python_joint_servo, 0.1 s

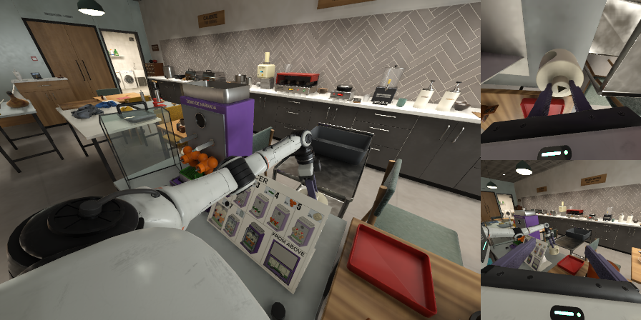R joints -1 46 60 129 -55 82 -11, 334 -289 503, 58 81 -11, 79 -59 -15, 128. L joints 67 26 -34 37 61 -86 118, 665 315 147, 19 -32 -93, 86 51 0, 43. Torso joints 398. Base. Head 55 31. Camera 122 74 630, 49 70 -52, 82 -58 0
right.servo_j([-0.024, 0.810, 1.045, 2.253, -0.968, 1.436, -0.198])
right.gripper.move(0.128)
left.servo_j([1.166, 0.461, -0.598, 0.650, 1.066, -1.506, 2.059])
left.gripper.move(0.043)
torso.move(0.398)
base.move(0.000, 0.000, 0.000)
head.move(0.955, 0.546)

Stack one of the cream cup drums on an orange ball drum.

right.servo_j([-0.024, 0.810, 1.048, 2.254, -0.967, 1.437, -0.197])
left.servo_j([1.199, 0.529, -0.634, 0.776, 1.125, -1.564, 2.110])
left.gripper.move(0.031)
head.move(0.953, 0.547)
